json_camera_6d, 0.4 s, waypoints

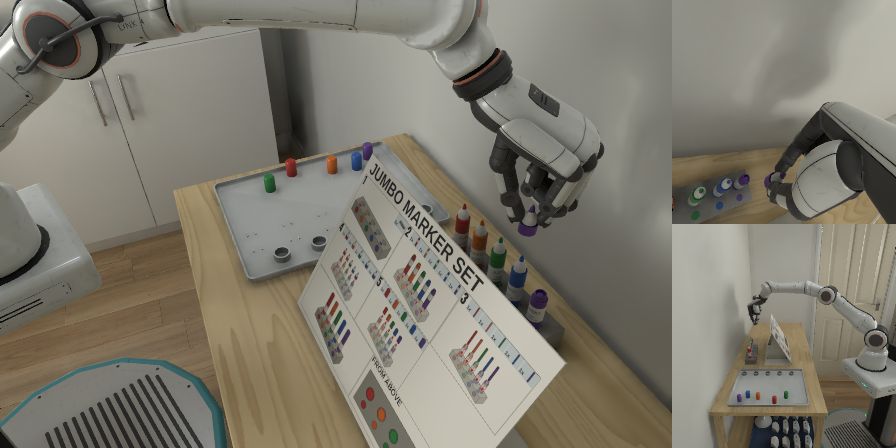R 254 -15 702, 6 77 64, 93 18 -31, 4, tips 22 47 176, 23 80 178, 9 65 89, -14 61 80, -31 59 72. Base. Camera 715, -6 -77 -64
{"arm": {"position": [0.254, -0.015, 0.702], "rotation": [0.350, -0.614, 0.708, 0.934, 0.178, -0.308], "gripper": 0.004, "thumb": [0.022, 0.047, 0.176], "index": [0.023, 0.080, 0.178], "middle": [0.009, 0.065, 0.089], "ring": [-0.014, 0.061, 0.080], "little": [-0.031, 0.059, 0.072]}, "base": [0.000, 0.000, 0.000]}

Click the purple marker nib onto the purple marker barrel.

{"arm": {"position": [0.294, 0.054, 0.756], "rotation": [0.324, -0.617, 0.717, 0.943, 0.150, -0.297], "gripper": 0.000, "thumb": [0.024, 0.061, 0.172], "index": [0.025, 0.066, 0.173], "middle": [0.009, 0.064, 0.089], "ring": [-0.014, 0.061, 0.079], "little": [-0.030, 0.058, 0.073]}, "base": [0.000, 0.000, 0.000]}
